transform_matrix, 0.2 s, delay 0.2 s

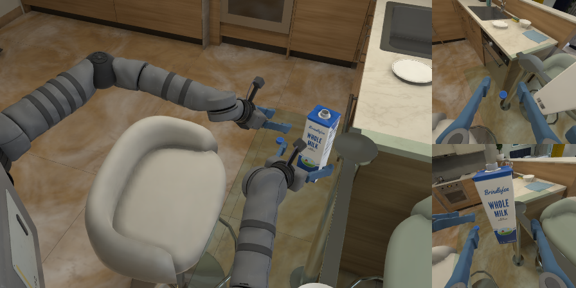R 799 65 111, 80 44 -40, 48 -88 0, 124. L 823 251 91, 82 10 -57, 12 -99 0, 65. Camera 269 -508 888, 30 65 -70, 91 -41 1
right matrix: 0.351 0.481 0.803 0.799 0.192 -0.877 0.441 0.065 0.917 -0.001 -0.400 0.111; gripper: 0.124
left matrix: 0.564 0.124 0.817 0.823 0.071 -0.992 0.102 0.251 0.823 0.001 -0.568 0.091; gripper: 0.065

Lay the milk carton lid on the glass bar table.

right matrix: 0.356 0.481 0.801 0.740 0.199 -0.876 0.438 0.033 0.913 0.003 -0.408 0.136
left matrix: 0.567 0.125 0.814 0.780 0.073 -0.992 0.101 0.265 0.820 0.002 -0.572 0.147
